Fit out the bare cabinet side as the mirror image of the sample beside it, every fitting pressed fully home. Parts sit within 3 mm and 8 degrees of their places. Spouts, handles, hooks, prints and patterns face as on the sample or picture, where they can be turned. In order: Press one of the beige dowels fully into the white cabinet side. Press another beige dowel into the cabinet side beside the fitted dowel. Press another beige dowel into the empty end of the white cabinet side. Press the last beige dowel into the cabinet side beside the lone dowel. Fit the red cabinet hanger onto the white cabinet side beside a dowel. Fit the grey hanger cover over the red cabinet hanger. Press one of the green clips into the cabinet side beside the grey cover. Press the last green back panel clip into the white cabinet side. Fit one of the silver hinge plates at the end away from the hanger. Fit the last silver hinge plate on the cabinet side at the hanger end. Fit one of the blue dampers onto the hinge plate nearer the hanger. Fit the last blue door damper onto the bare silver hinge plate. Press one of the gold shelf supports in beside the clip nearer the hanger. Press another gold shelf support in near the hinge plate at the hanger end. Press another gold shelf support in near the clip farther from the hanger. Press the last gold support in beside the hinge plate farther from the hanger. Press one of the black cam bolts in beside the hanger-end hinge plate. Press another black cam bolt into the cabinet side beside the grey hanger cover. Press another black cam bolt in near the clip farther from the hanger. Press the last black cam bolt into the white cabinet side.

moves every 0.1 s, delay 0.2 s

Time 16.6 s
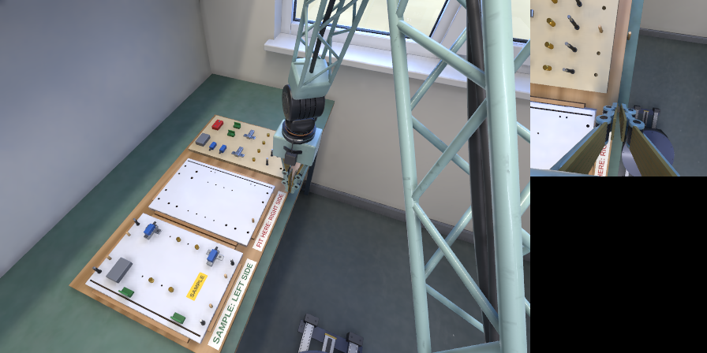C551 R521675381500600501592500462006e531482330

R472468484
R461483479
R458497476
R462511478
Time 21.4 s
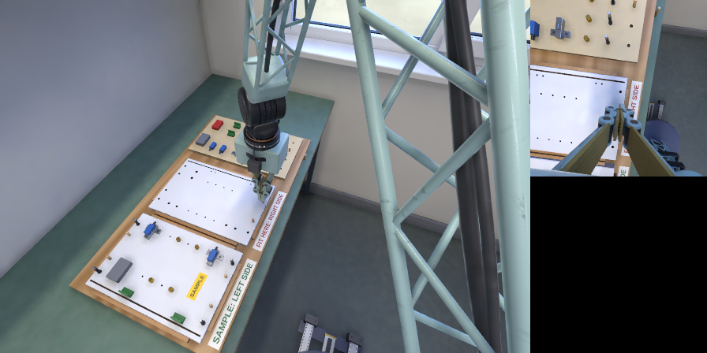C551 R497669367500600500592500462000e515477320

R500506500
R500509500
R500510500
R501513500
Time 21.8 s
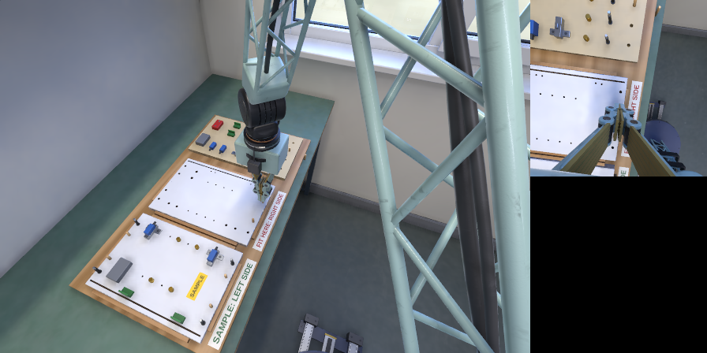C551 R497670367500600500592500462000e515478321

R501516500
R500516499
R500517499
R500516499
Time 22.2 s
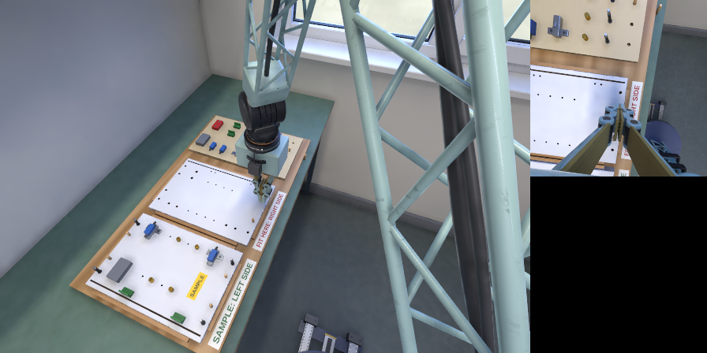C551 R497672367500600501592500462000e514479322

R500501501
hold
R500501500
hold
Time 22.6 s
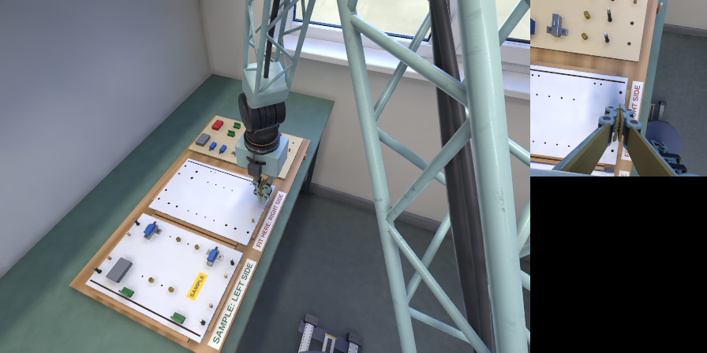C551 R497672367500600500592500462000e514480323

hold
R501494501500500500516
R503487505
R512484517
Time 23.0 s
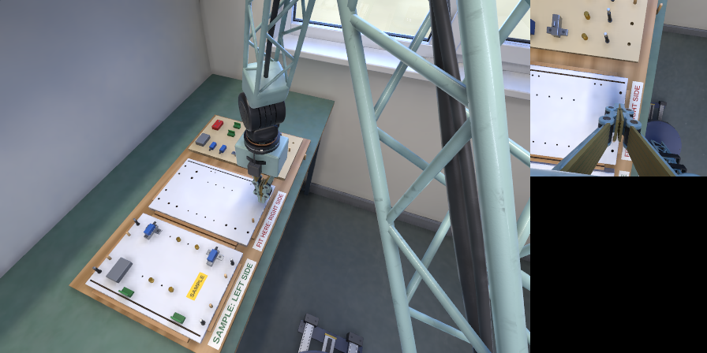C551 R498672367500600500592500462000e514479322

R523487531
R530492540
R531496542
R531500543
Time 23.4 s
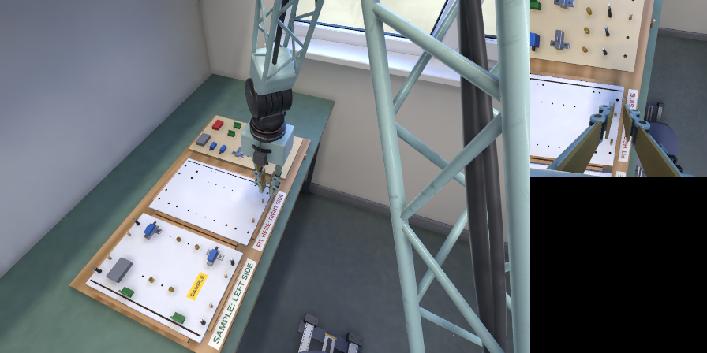C551 R503666374500600500592500462022e520477322

R532500543
R532500543
R532501543
R532502544
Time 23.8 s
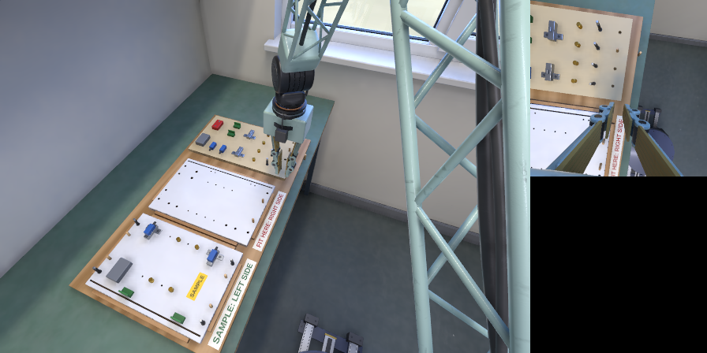C551 R517665393499600499592500462022e530482330

R532504543
R529508539
R525513534
R517517524502500499500
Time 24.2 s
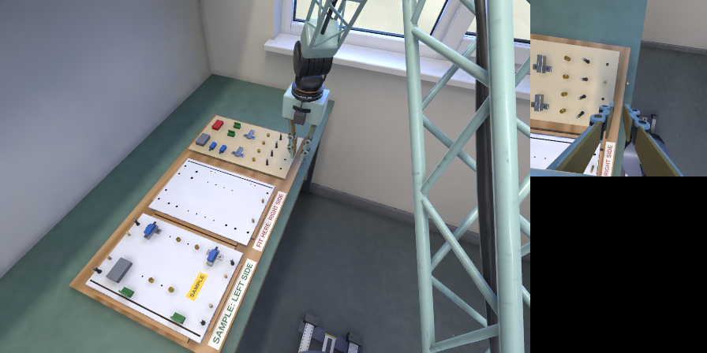C551 R532666414499600499592500462022e541492341

R509518513
R504512505
R501506501
hold
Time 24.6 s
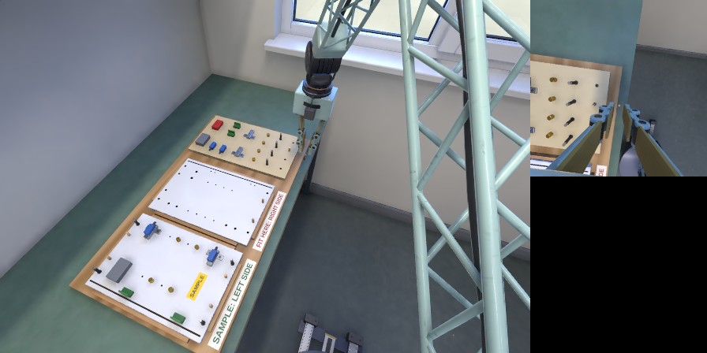C551 R539673423499600499592500462022e544499348

R499501500
hold
hold
R500506500
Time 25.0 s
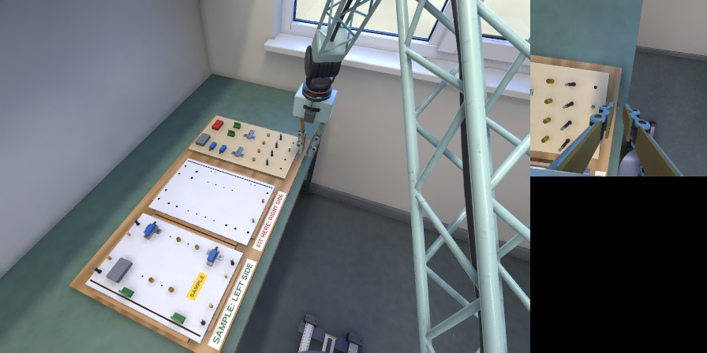C551 R539674423500600500592500462022e544499347

R500512500
R500513500
R500509500
R500505500
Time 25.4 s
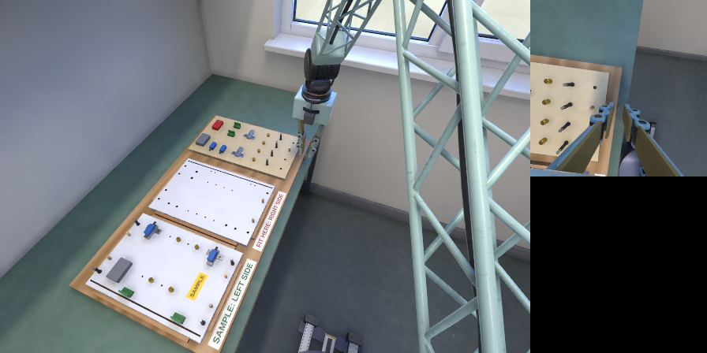C551 R539677423500600500592500462022e544501349

hold
hold
hold
R500500500500500500478
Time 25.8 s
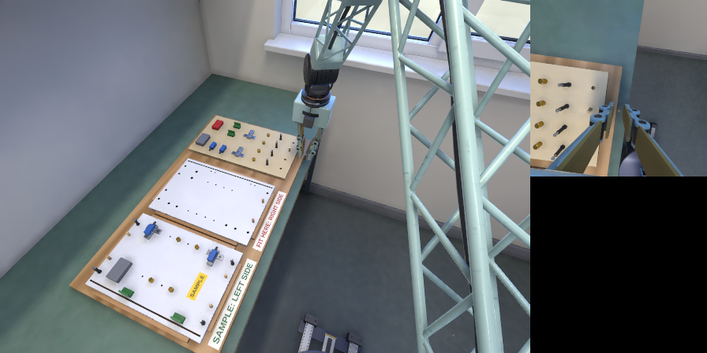C551 R539679423500600500592500462022e544502350

hold
hold
hold
hold
hold
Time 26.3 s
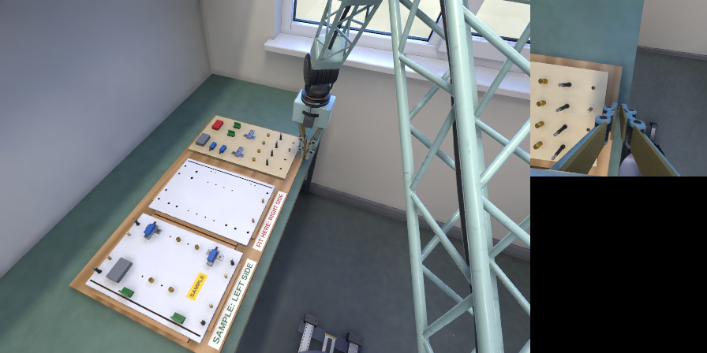C551 R539679423500600500592500462006e544502350

R500499500
R500493500
R499484500
R497470499
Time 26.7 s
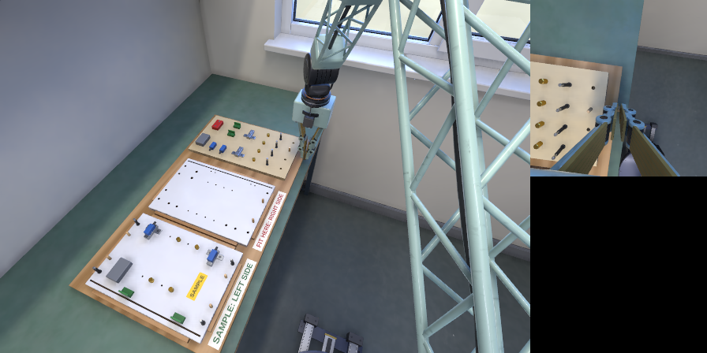C551 R539679423500600500592500462006e544502350

R492460497
R481459493
R468466489
R458478486
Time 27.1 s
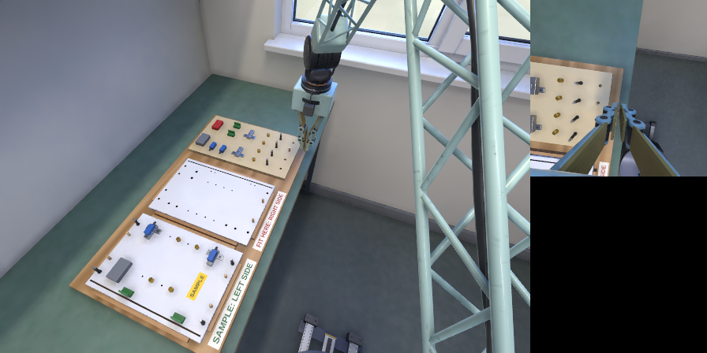C551 R536664422500600501592501462006e543494344

R452488484
R450496483
R450499483
R450500483
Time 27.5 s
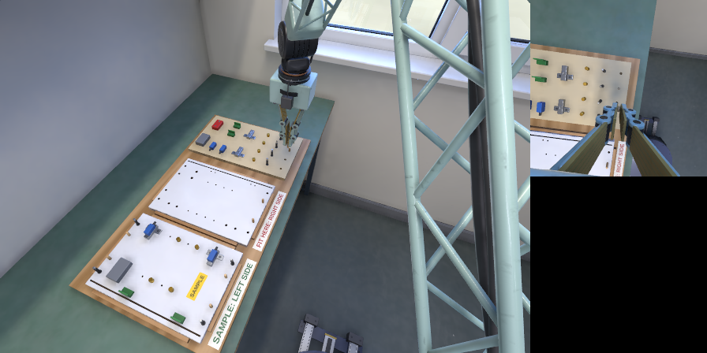C551 R515656415501600501592499462006e530486334

R450501483
R451501482
R451501482
R450500483
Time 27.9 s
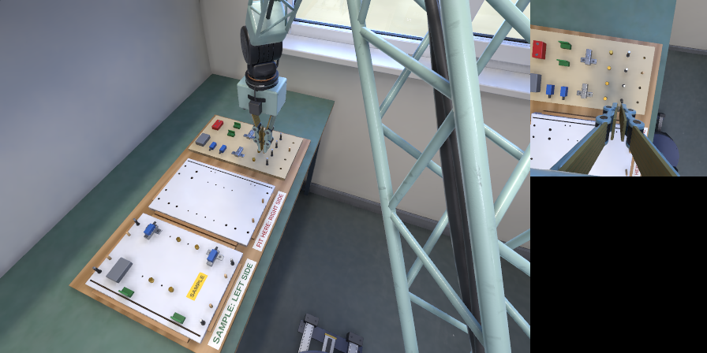C551 R493656407501600501592499462006e517485330

R450500483
R450501483
R450501483
R450500483
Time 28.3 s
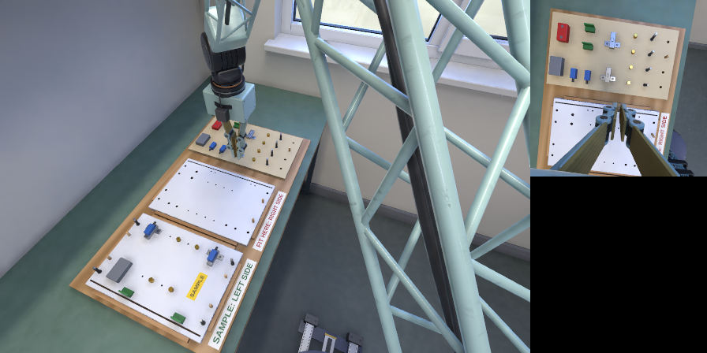C551 R471656400501600501592499462006e504486325

R451500483
R450500483
R450500483
R450500483
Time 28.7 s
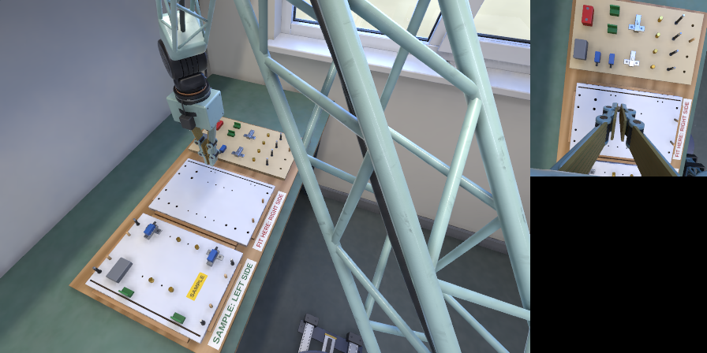C551 R449656392501600501592499462006e491488321

R451501484
R451504483
R453507484
R460515487
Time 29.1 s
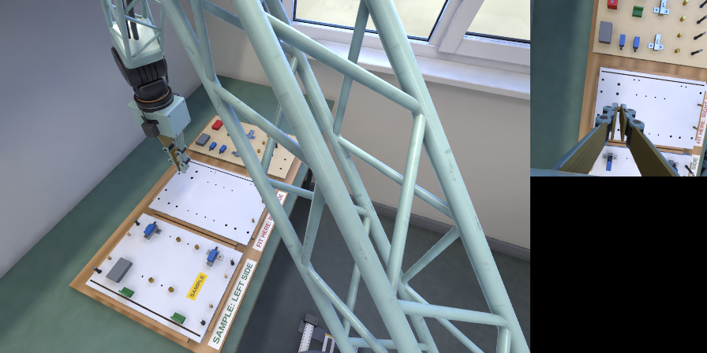C551 R427656385502600500592499462006e478491316

R470524490
R484526495
R496522498
R501514501
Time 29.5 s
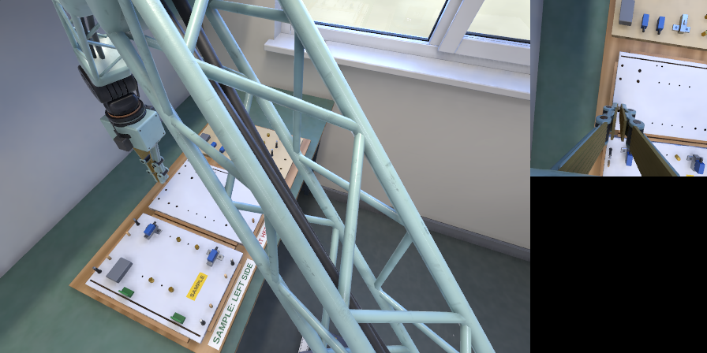C551 R413665380502600500592498462006e468499316

R502506501
R501502500
hold
hold
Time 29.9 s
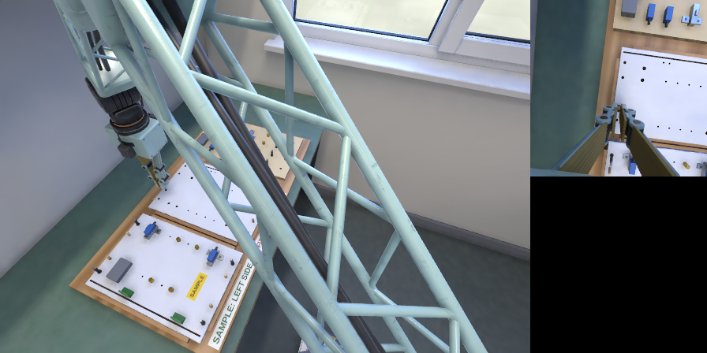C551 R413669380500600500592500462006e468500317

hold
R500503501
R500506501
R500507500
R500507500
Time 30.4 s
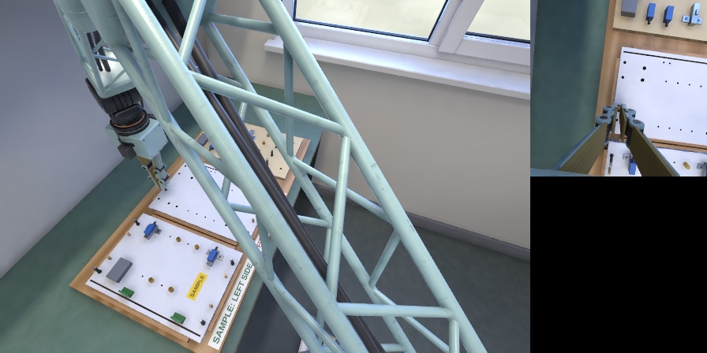C551 R413669380500600500592500462006e468501318

R500507500
R500508500
R500509500
R500509500
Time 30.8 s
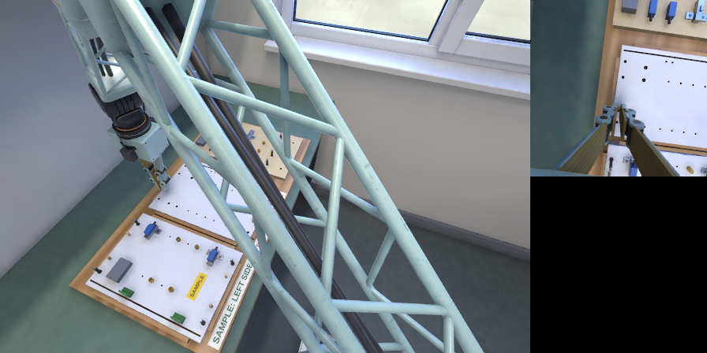C551 R413672380500600500592500462006e467503319

R501505500
R501501500
hold
hold
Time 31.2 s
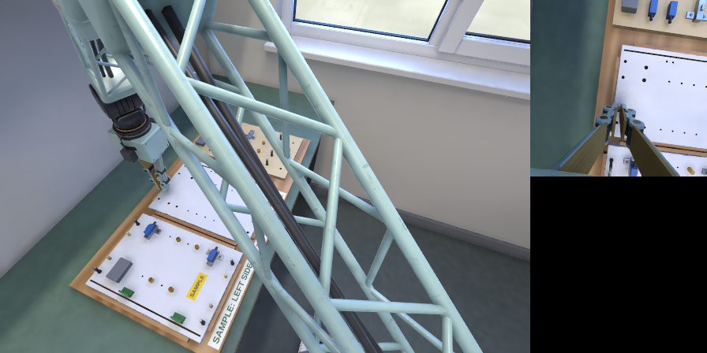C551 R413673380500600500592500462006e467502319

R500500500500500500510
R500500500500500500509
hold
hold
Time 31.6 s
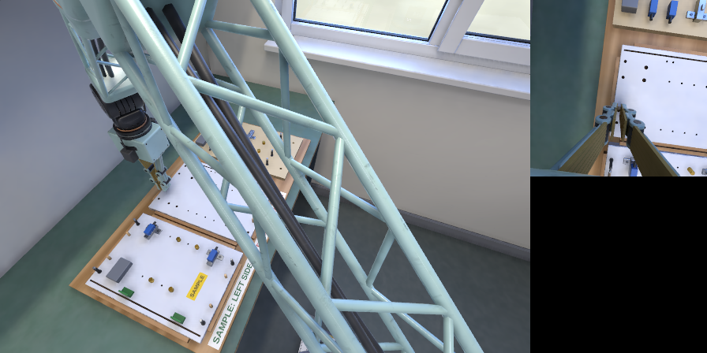C551 R413673380500600500592500462016e467502319

R500498500
R500494500
R500491500
R500491500
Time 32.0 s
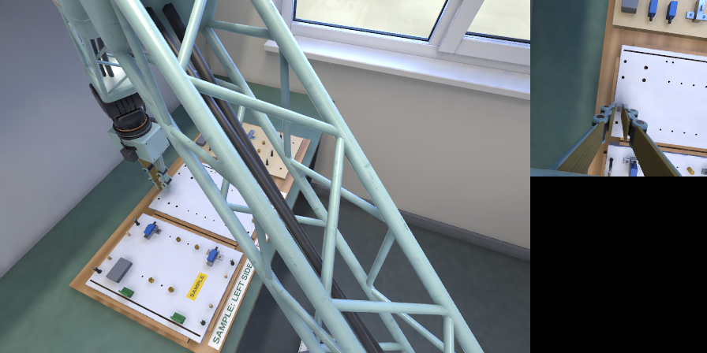C551 R413672380500600500592500462015e467502318

R500494500
hold
hold
hold
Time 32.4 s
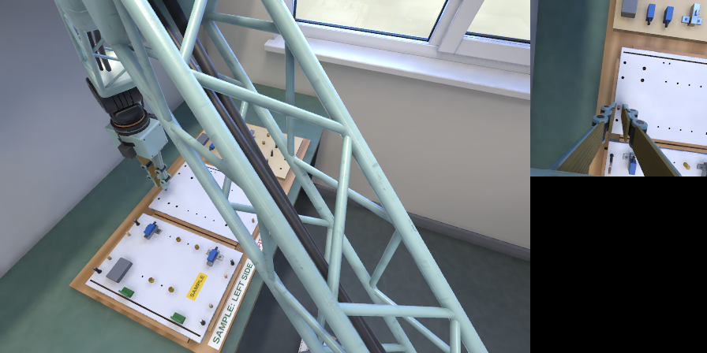C551 R413669380500600500592500462015e468500317

R500500500500500500485
hold
hold
hold
R500502500
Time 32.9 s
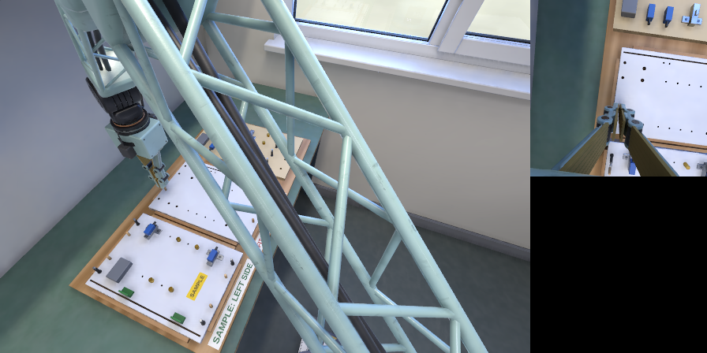C551 R413669380500600500592500462000e468500317

R500506500
R501510500
R501511499
R501512499
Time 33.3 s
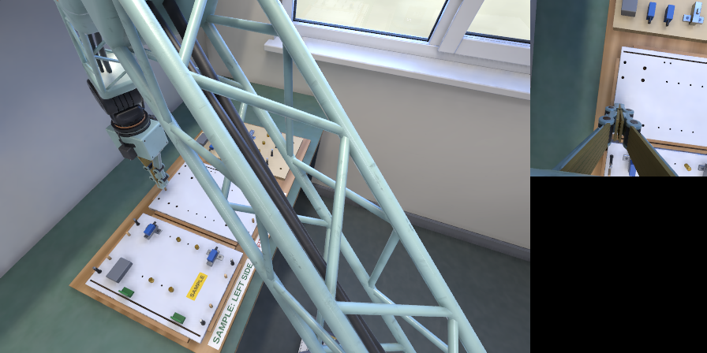C551 R413671380500600500592500462000e468501318

R501516499
R501519499
R501518498
R501518499
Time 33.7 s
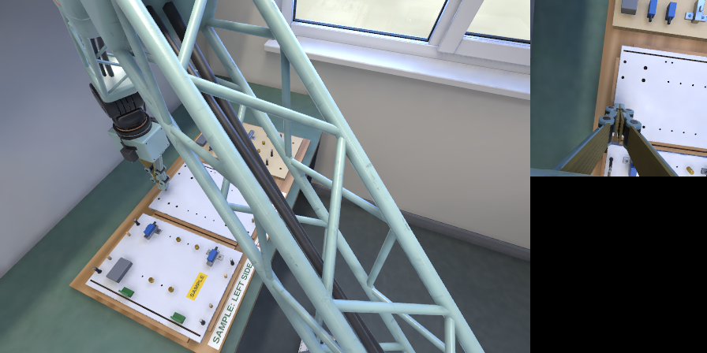C551 R413672380499600501592501462000e467502319

R501520499
hold
R501519499
R501514499
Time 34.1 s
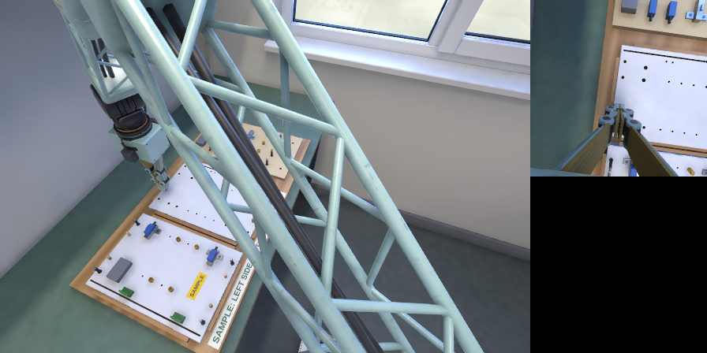C551 R413672381499600501592501462000e467503319

R500506499
R500503499
R500502499
hold
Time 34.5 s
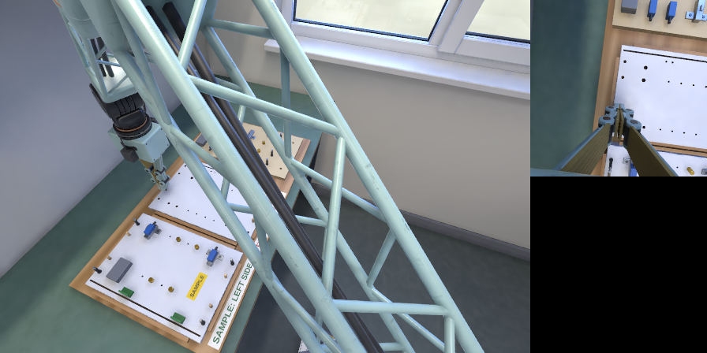C551 R413672380500600500592500462000e467502318

hold
R501495500499500500516
R505487502
R519481508
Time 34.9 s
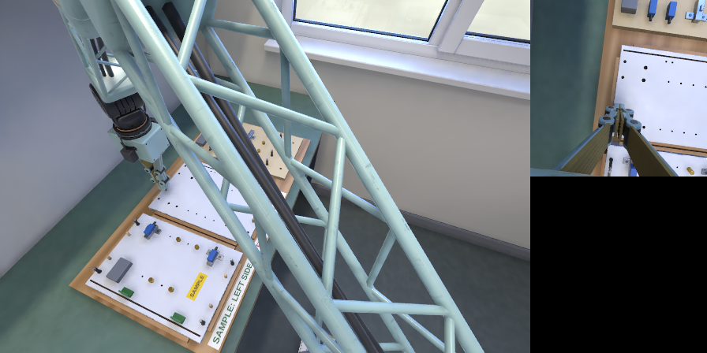C551 R413672380500600500592500462000e467502318

R534481515
R544488519500500500500
R548494521
R549499522
